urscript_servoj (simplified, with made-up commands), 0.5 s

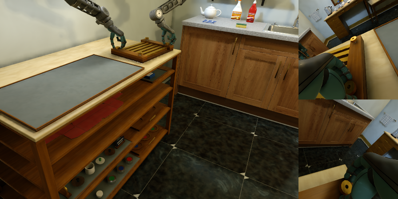R joints 29 45 -108 118 38 -99 -145, 86 -239 881, 1 0 -100, -50 -86 0, 38, tips 15 20 124, 24 73 125, 6 73 125, -10 40 66. L joints 23 51 -83 110 74 -56 -87, 165 141 881, -1 1 -100, 72 70 0, 38, tips 15 -20 125, 24 -73 126, 6 -73 125, -10 -40 66. Torso joints 581. Base. Camera -1090 826 1295, 68 -53 -50, -59 -80 5
right: servoj([0.5049, 0.7871, -1.8829, 2.0577, 0.6631, -1.7275, -2.5371])
right: rq_move(153)
right: set_thumb([0.015, 0.020, 0.124])
right: set_index([0.024, 0.073, 0.125])
right: set_middle([0.006, 0.073, 0.125])
right: set_ring([-0.010, 0.040, 0.066])
left: servoj([0.4077, 0.8988, -1.4496, 1.9257, 1.2875, -0.9859, -1.5098])
left: rq_move(154)
left: set_thumb([0.015, -0.020, 0.125])
left: set_index([0.024, -0.073, 0.126])
left: set_middle([0.006, -0.073, 0.125])
left: set_ring([-0.010, -0.040, 0.066])
set_torso([0.581])
set_base([0.000, 0.000, 0.0000])

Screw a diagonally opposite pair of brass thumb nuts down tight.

right: servoj([0.5998, 0.6862, -2.1546, 2.0773, 0.3872, -1.8390, -2.8298])
right: rq_move(154)
right: set_thumb([0.016, 0.020, 0.124])
right: set_index([0.024, 0.073, 0.126])
right: set_middle([0.006, 0.074, 0.125])
left: servoj([0.2075, 1.0326, -1.3445, 2.0213, 1.0793, -0.6008, -0.9926])
left: set_thumb([0.015, -0.021, 0.125])
left: set_index([0.024, -0.073, 0.125])
left: set_middle([0.006, -0.074, 0.125])
set_base([0.000, 0.000, 0.0002])
